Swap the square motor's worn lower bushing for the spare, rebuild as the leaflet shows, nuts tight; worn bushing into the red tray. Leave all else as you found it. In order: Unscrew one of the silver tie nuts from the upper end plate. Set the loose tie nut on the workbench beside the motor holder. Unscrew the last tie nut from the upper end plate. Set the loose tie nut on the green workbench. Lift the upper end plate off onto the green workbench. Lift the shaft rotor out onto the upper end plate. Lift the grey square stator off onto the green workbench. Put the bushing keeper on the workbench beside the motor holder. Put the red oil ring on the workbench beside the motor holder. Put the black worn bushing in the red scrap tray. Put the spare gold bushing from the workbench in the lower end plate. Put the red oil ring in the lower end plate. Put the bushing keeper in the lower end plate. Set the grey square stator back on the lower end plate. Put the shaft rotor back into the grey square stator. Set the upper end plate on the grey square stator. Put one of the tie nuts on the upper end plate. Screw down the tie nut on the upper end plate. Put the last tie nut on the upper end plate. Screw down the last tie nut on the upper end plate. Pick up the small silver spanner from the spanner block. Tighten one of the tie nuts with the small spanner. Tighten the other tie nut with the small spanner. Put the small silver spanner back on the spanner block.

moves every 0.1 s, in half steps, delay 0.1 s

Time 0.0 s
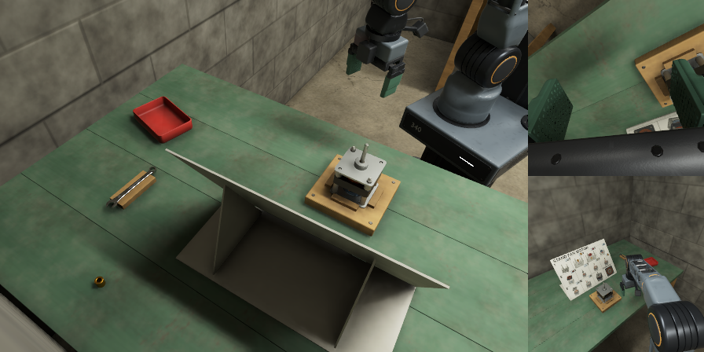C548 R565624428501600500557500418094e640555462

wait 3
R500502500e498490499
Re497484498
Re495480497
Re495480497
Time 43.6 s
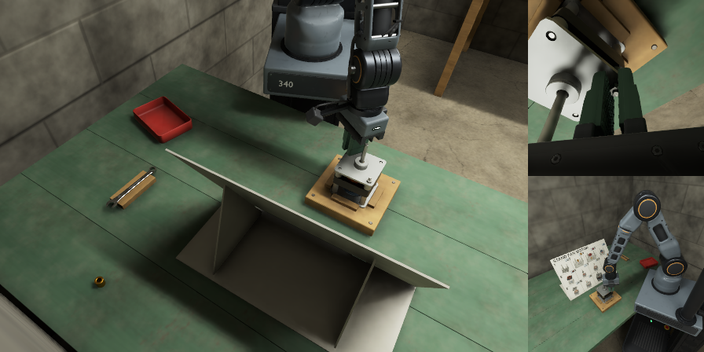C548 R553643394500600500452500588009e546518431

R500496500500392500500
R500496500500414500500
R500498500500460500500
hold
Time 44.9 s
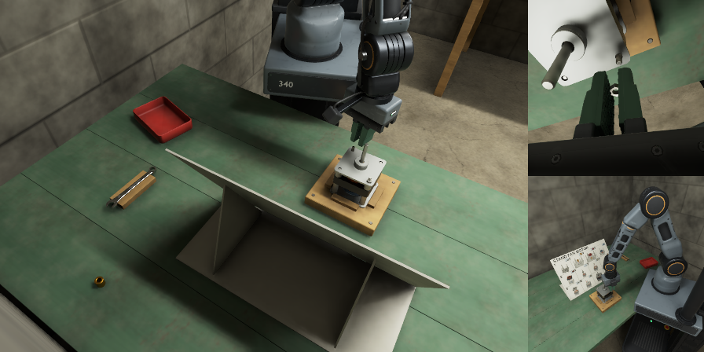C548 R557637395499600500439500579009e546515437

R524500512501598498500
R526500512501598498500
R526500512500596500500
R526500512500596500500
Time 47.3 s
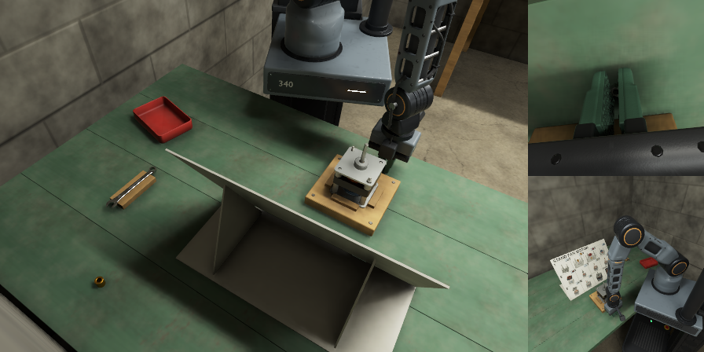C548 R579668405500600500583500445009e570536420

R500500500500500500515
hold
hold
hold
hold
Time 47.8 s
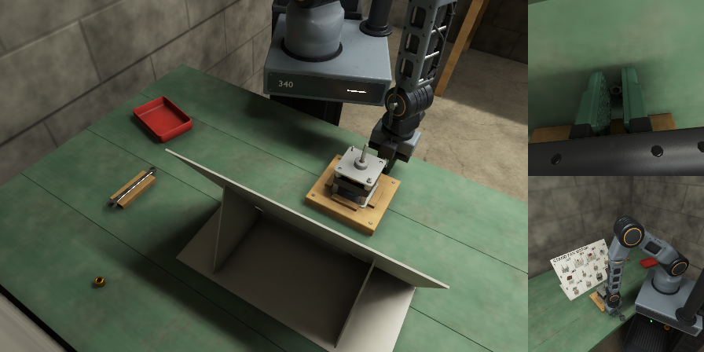C548 R579668405500600500583500445019e570536420

hold
R500496500500500500494
R500472500
R498444501500502500500
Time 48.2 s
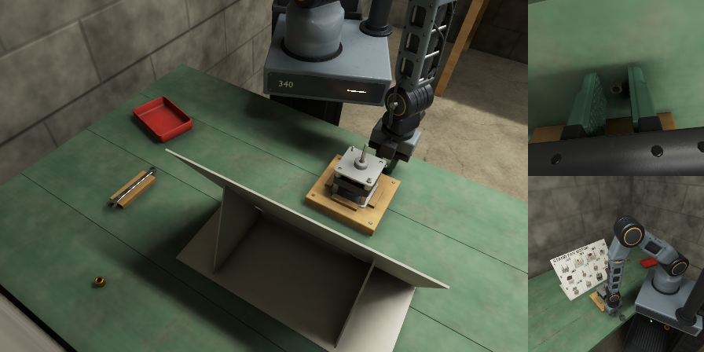C548 R579667405500600501583500445024e570535420

R498420499500506500500
R496408493500512500500
R489416482500528500500
R480432472500550500500
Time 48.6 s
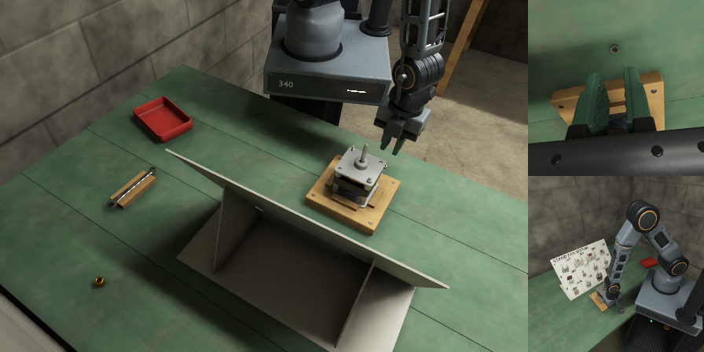C548 R578649404500600500579500439018e562523430

R475446459500572500500
R469456452500586500500
R468458448500590500500
R468458448500592500500
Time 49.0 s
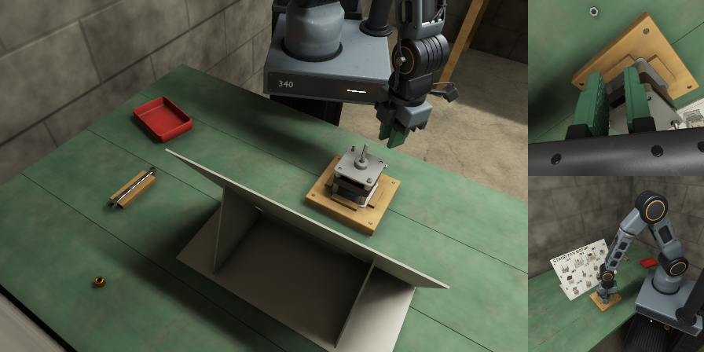C548 R572638395500600500533500406018e554517436

R466460451500592500500
R466460449500592500500
R467458447500592500500
R468460450500592500500
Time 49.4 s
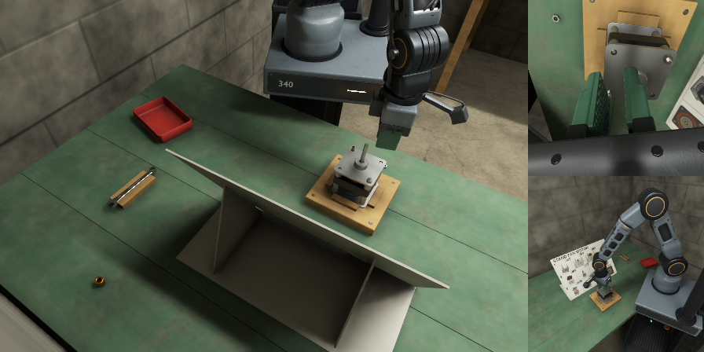C548 R565629383500600500464500407018e549515437

R469466452500588500500
R472480456500580500500
R479514468500558500500
R489548480501536502500
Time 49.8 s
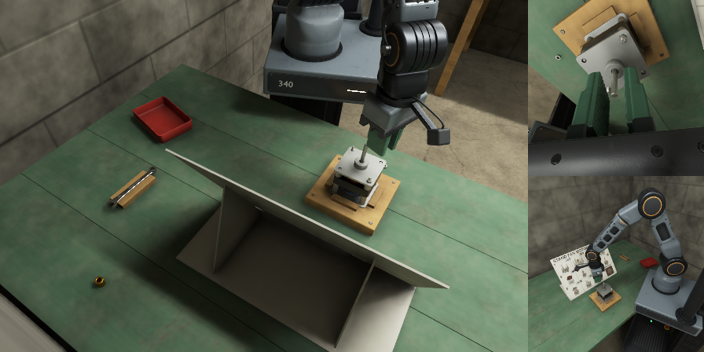C548 R559623373501600500416500446018e545516435

R496572491501516502500
R499582496
R498566501
R500542500
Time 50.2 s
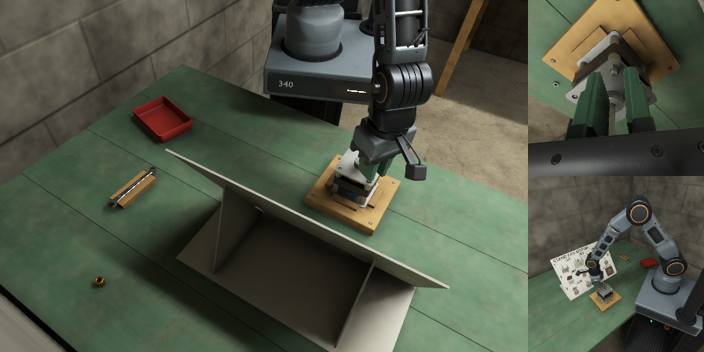C548 R557639371500600501410500456018e547522425

R501524502
R501514502498500501482
hold
R500500500
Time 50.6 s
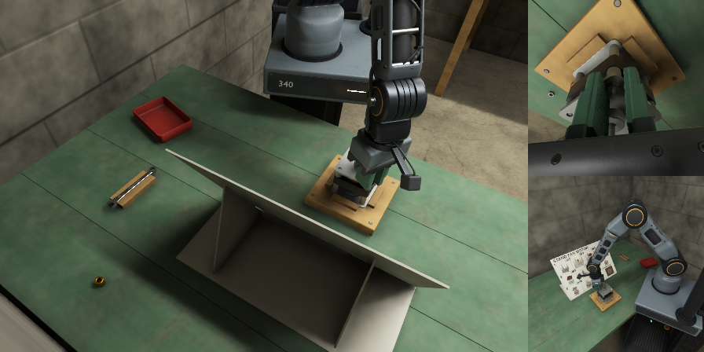C548 R557644372499600500410499456018e548526421

hold
hold
hold
hold
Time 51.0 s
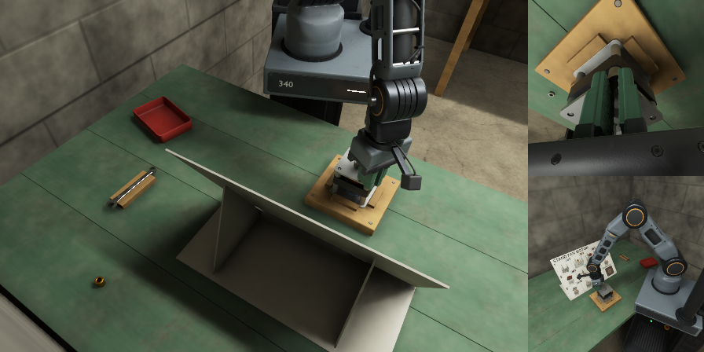C548 R558644372499600500410499455009e548526421

hold
R500500500502452499500
R500500500502404499500
R500500500500386500500
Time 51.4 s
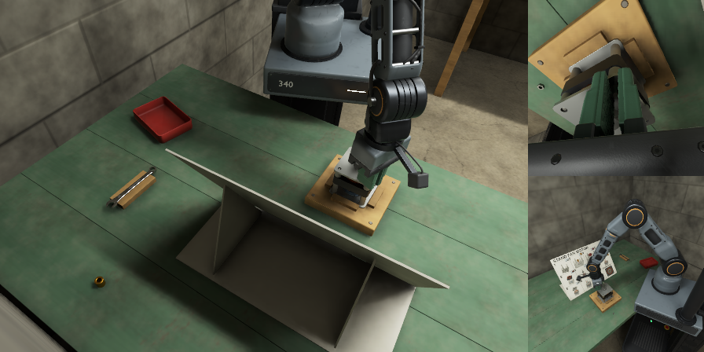C548 R558644372500600500424500435009e548526421

R500500500500386500500
R500500500500386500500
R500500500500384500500
R500500500500386500500
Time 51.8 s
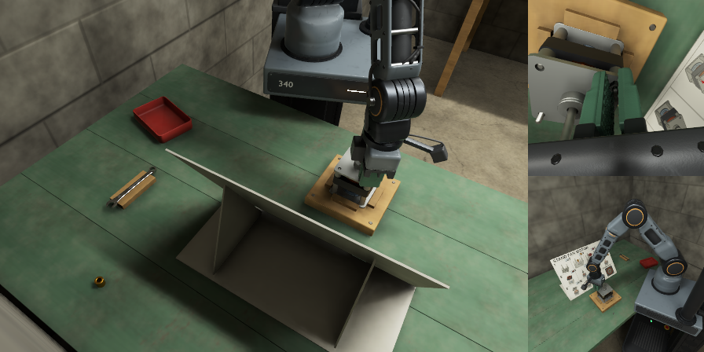C548 R558644371500600500501500400009e548526421

R501500502501386502500
R501500502501384502500
R501500502500384500500
R499500502500386500500
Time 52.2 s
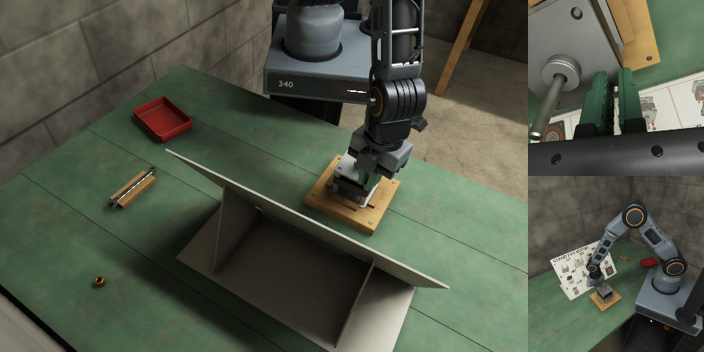C548 R558644371500600500578500437009e548526421

R499500502501386502500
R499500502501386502500
R499500502501386502500
R499500502501386502500
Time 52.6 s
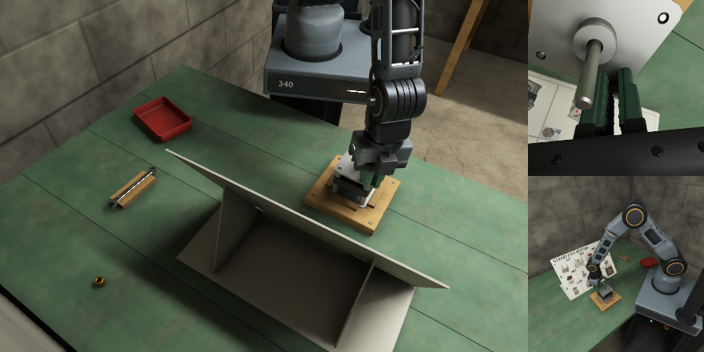C548 R558644371500600500598500519009e548526421

R499500502501386502500
R499500502501388502500
R499500502501386502500
R497500503501384502500
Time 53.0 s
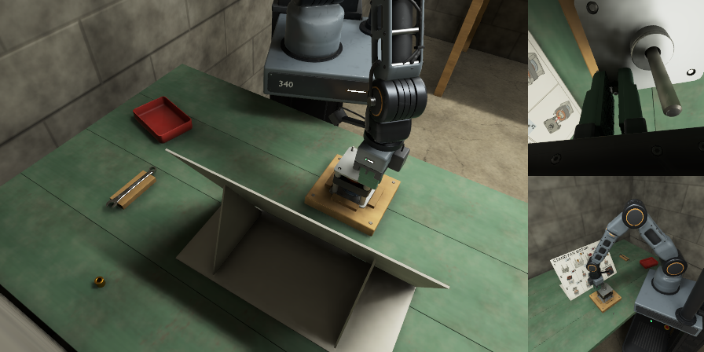C548 R558644371500600500549500587009e548526421

R496500501501386502500
R496500501499386502500
R496500501498386501500
R498500501501386502500
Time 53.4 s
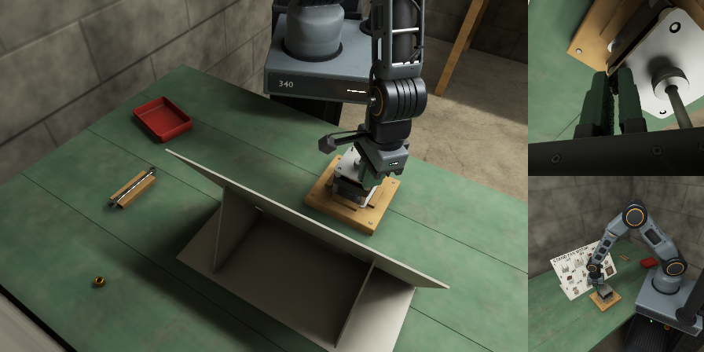C548 R558644371500600500465500593009e548526421

R498500501501394502500
R498500501500434500500
hold
hold
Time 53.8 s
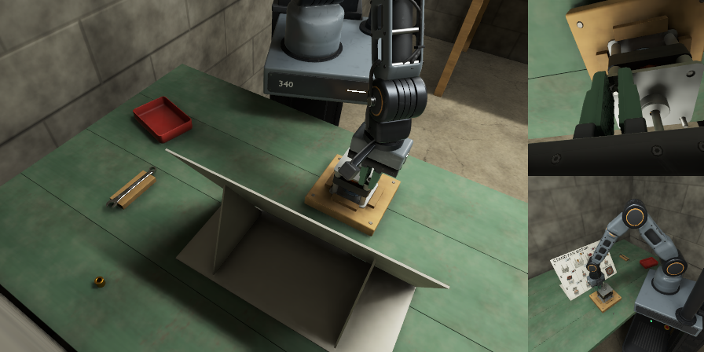C548 R558643372500600500417500556009e548526421

R498500501500500500500
R498500501500500500510
R498500501500502500507
hold
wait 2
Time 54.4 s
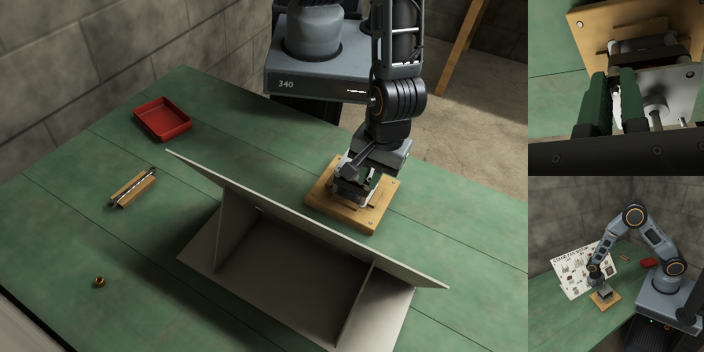C548 R558644372500600500417500555016e548526421

hold
R499500498500508500500
R499500498500548500500
R500500500500592500500
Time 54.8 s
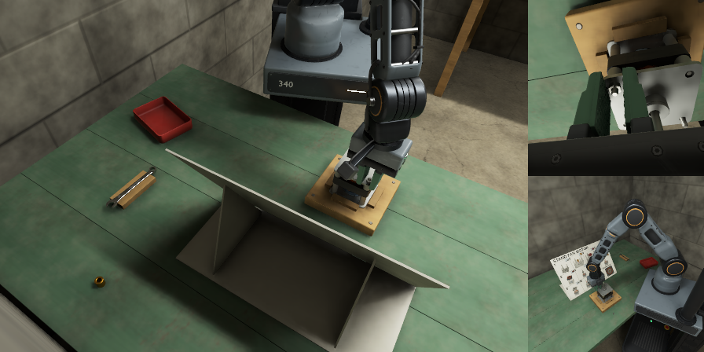C548 R557644371500600500421500561016e548526421

R501500502500610500500
R500500500500614500500
R500500500500614500500
R500500500500616500500
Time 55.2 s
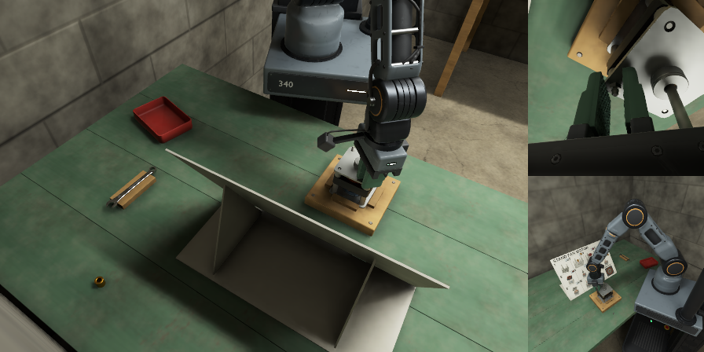C548 R558644371500600500492500600016e548526421

R500500500500614500500
R500500500499614498500
R500500500499614498500
R500500500500614500500
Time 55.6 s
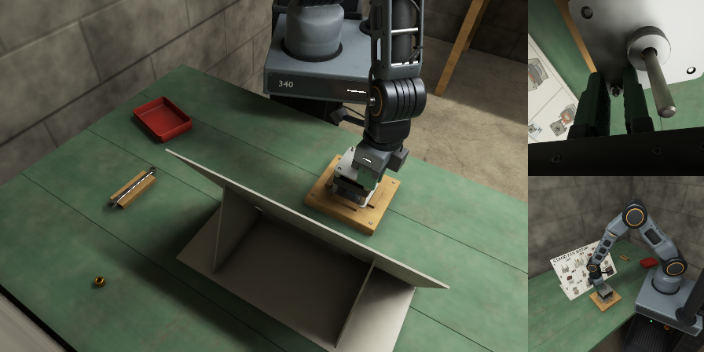C548 R558644372500600500571500570016e548526421

R500500500500614500500
R500500500500614500500
R500500500500614500500
R500500500499614498500
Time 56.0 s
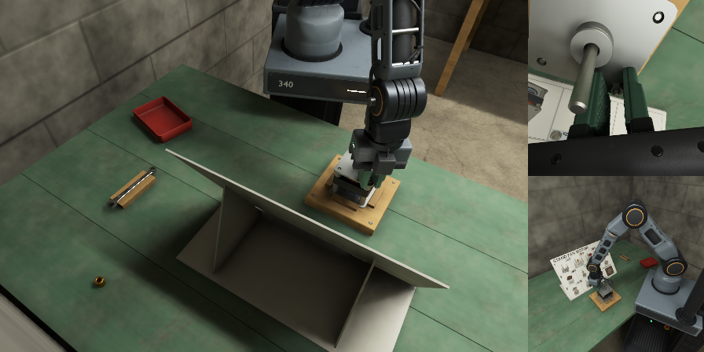C548 R558644371500600500600500491016e548526421

R500500500499616498500
R500500500500614500500
R500500500500614500500
R500500500499614498500
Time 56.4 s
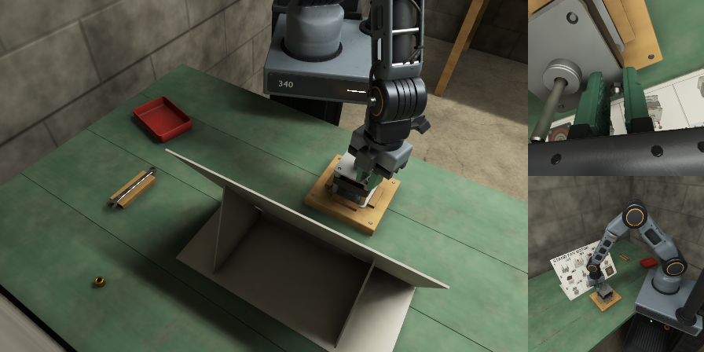C548 R558644371500600500557500418016e548526421

R500500500499614498500
R500500500500614500500
R500500500500614500500
R500500500499614498500
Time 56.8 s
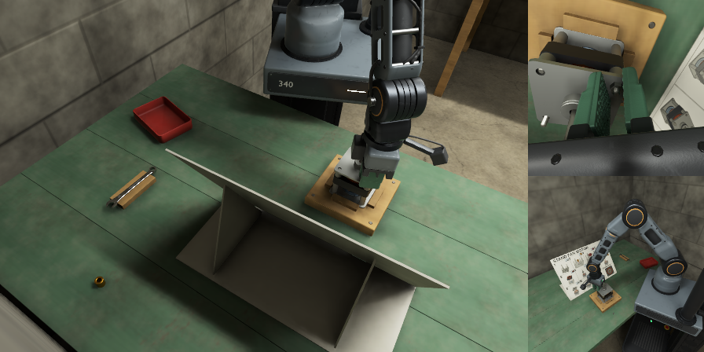C548 R558644371500600500473500404016e548526421

R500500500499614498500
R500500500500606500484
R500500500500564500500
R500500500500522500500
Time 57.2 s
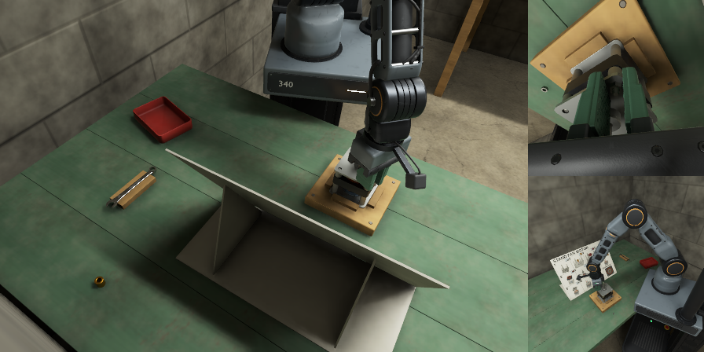C548 R558644371500600500412500452016e548526421

hold
hold
hold
R500500500500492500500
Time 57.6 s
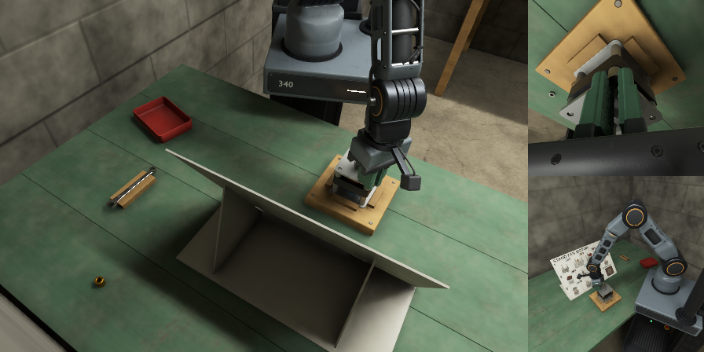C548 R558644371500600500410500456009e548526421

R500500500500452500500
R500500500500408500500
R500500500500390500500
R500500500501388502500
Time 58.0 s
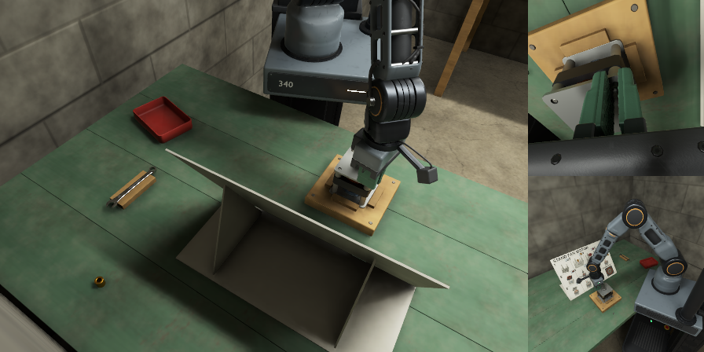C548 R558644371500600500440500420009e548526421

R500500500501386502500
R501500502500384500500
R501500502500386500500
R501500502501388502500
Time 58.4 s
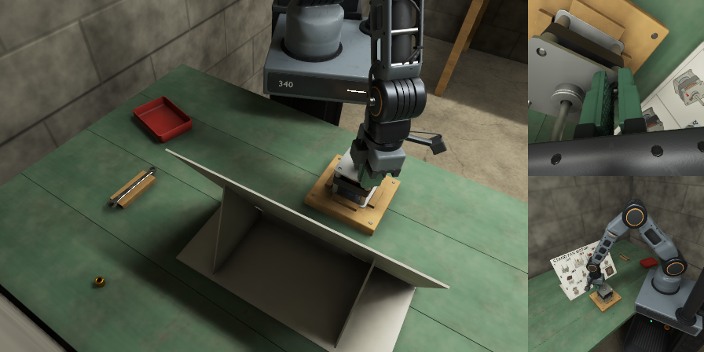C548 R558644371500600500523500403009e548526421

R501500502501384502500
R501500502500384500500
R501500502500386500500
R501500502501386502500
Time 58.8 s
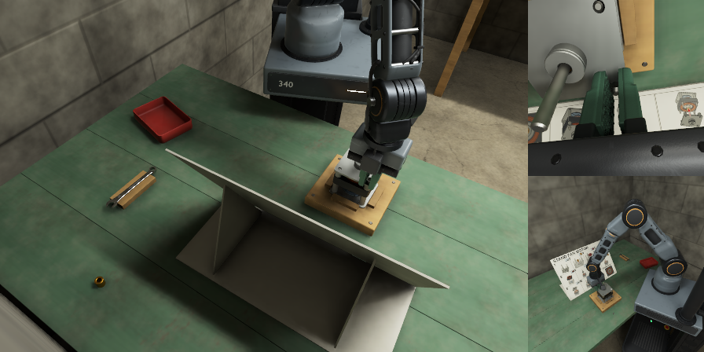C548 R558644371500600500589500455009e548526421

R499500502501386502500
R499500502501386502500
R499500502501386502500
R499500502501386502500
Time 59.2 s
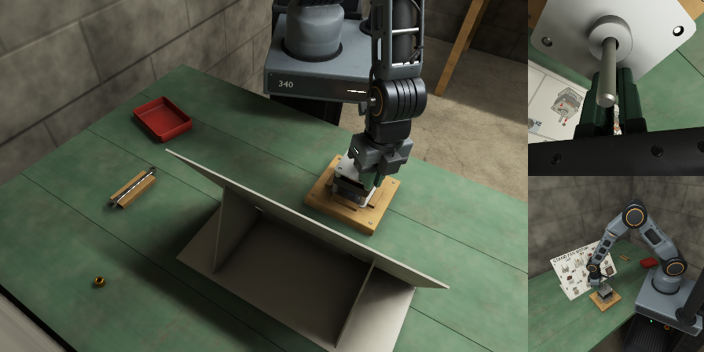C548 R558644371500600500592500539009e548526421

R499500502501386502500
R499500502501386502500
R499500502501386502500
R499500502501384502500
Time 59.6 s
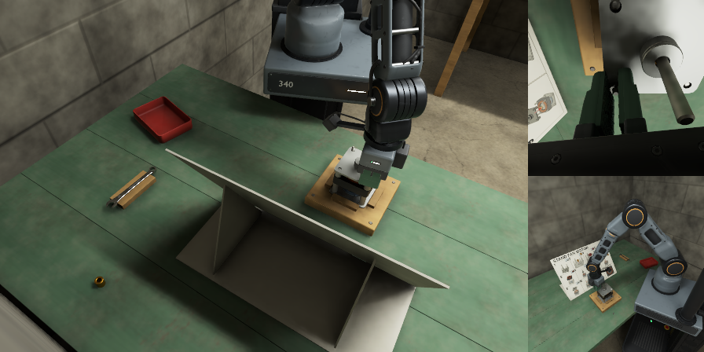C548 R558644371500600500529500596009e548526421

R498500501501386502500
R498500501501386502500
R498500501500386500500
R498500501500394500500
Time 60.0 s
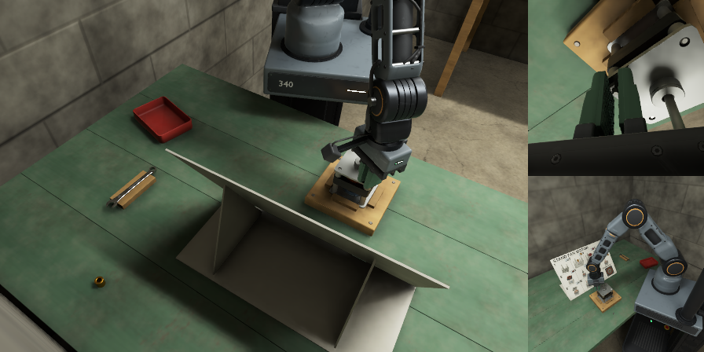C548 R558644371500600500445500584009e548526421

R498500501498434501500
hold
hold
R498500501500500500500
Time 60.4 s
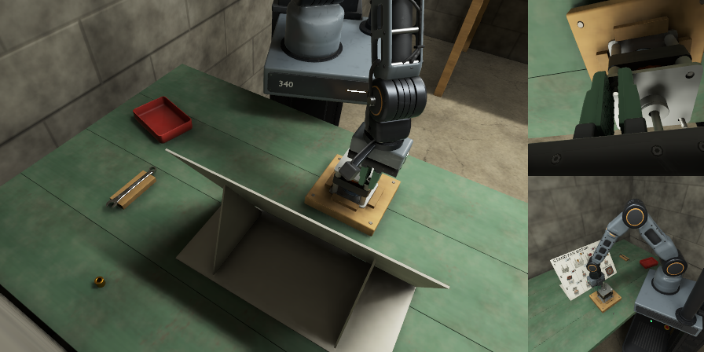C548 R558644372500600500417500555009e548525421

hold
hold
R498500501500502500510
R498500501500502500507
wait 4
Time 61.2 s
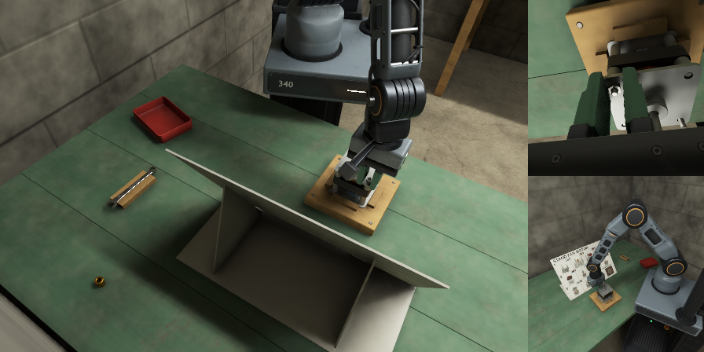C548 R557644372500600500417500556016e548526421

R500500500500508500500
R500500500500548500500
R500500500500592500500
R502500499500610500500
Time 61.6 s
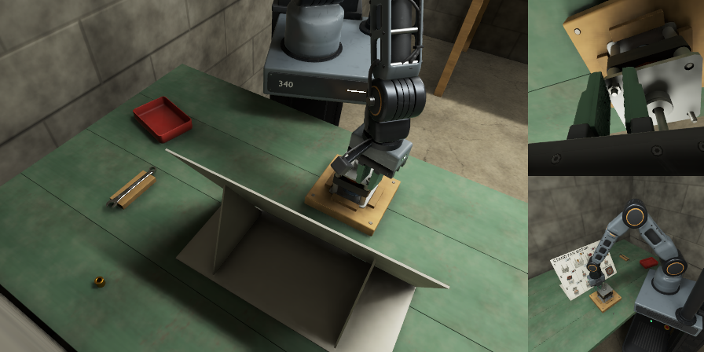C548 R557644372500600500434500575016e548525421

R500500500500614500500
R500500500500614500500
R500500500499614498500
R500500500499614498500
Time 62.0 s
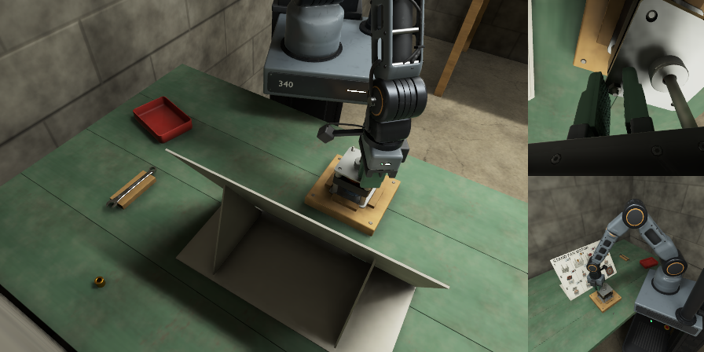C548 R558644372500600500514500599016e548526421

R500500500500614500500
R500500500500614500500
R500500500499614498500
R500500500499614498500
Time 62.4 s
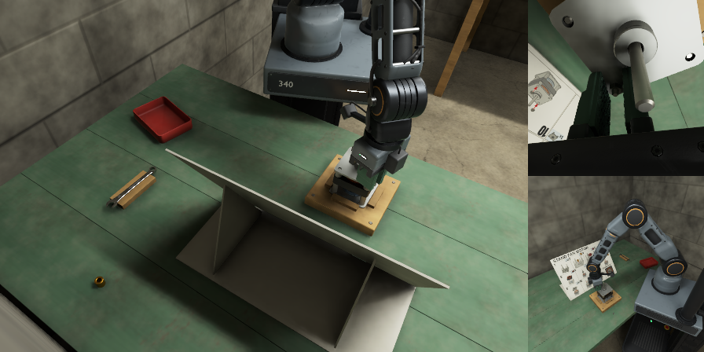C548 R558644372500600500585500553016e548526421

R500500500502616499500
R500500500502614499500
R500500500500612500500
R500500500498614499500
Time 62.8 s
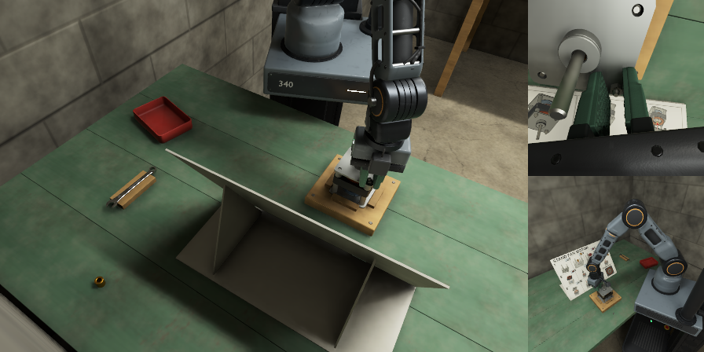C548 R558644372500600501595500469016e548526421

R500500500499616498500
R498500501500614500500
R500500500500614500500
R500500500499614498500
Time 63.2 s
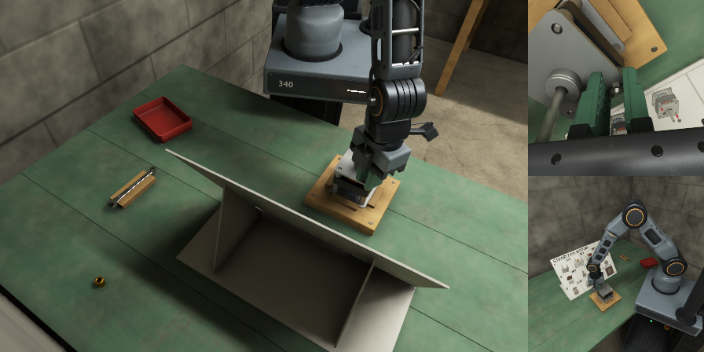C548 R558644372500600500537500407016e548526421

R500500500499614498500
R500500500500614500500
R500500500500614500500
R500500500500614500500
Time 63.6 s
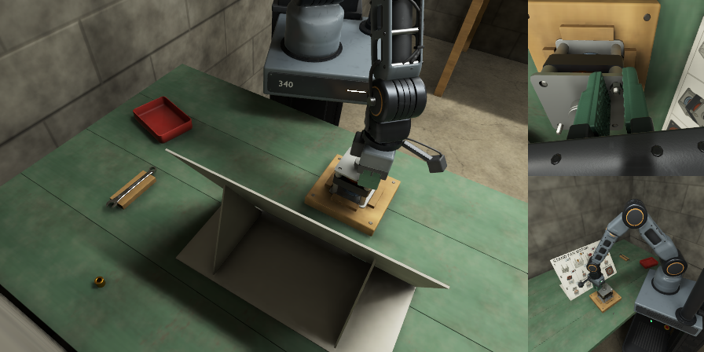C548 R558644372500600500453500412016e548526421

R500500500500606500484
R500500500500566500500
hold
hold
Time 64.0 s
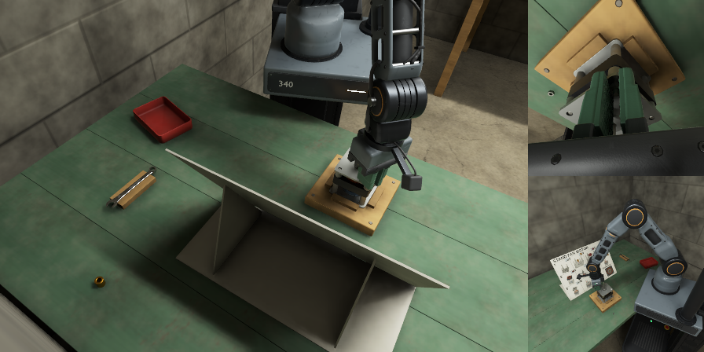C548 R558644372500600500410500456010e548526421

R500500500500492500500
R500500500500454500500
R500500500500412500500
R500500500500394500500
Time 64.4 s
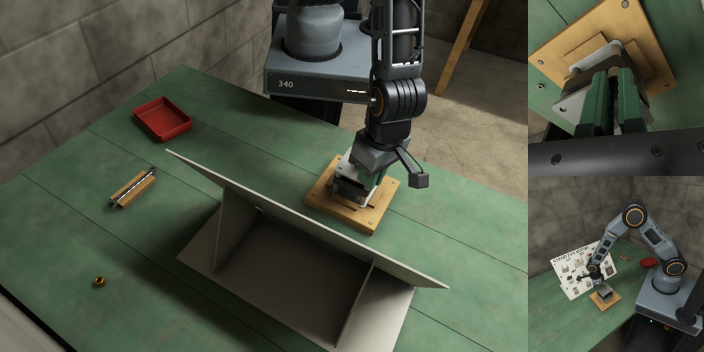C548 R558644371500600500424500435009e548526421

R500500500500392500500
R500500500500392500500
R500500500500390500500
R500500500501390502500
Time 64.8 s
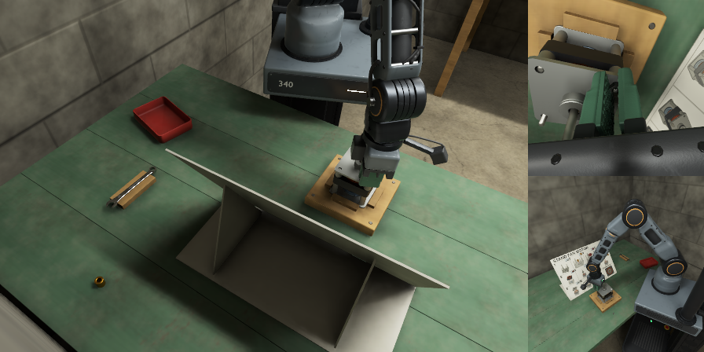C548 R558644371500600500496500400009e548526421

R501500502501388502500
R501500502500390500500
R501500502500390500500
R501500502501390502500
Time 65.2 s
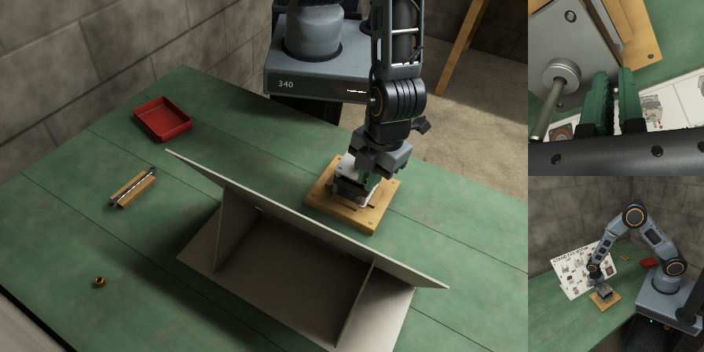C548 R558644371500600500572500430009e548526421

R501500502501390502500
R501500502500392500500
R499500502500390500500
R499500502501390502500
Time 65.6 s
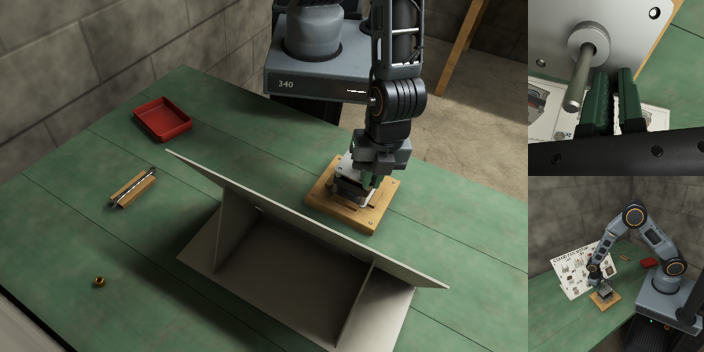C548 R558644371500600500600500507009e548526421

R499500502501390502500
R499500502501390502500
R499500502501390502500
R499500502501390502500
